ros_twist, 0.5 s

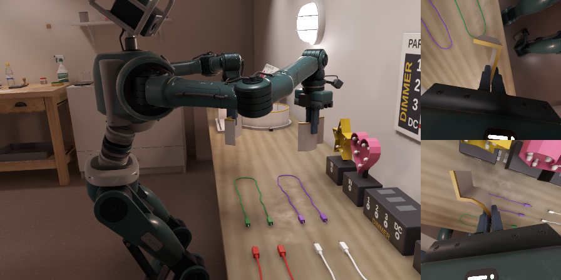R 519 -307 199, 0 -1 -100, 24 -97 1, 5. L 345 -75 191, 0 1 -100, -71 71 1, 5. Base. Camera -72 -1232 494, 26 92 -28, 96 -29 -5

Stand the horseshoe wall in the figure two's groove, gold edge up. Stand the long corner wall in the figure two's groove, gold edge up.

right_twist: {linear: {x: 0.105, y: 0.162, z: -0.003}, angular: {x: -0.01, y: 0.02, z: 1.27}}
right_gripper: {position: 0.007}
left_twist: {linear: {x: 0.000, y: 0.000, z: 0.000}, angular: {x: 0.00, y: 0.00, z: 0.00}}
left_gripper: {position: 0.007}
cmd_vel: {linear: {x: 0.000, y: 0.000}, angular: {z: 0.000}}
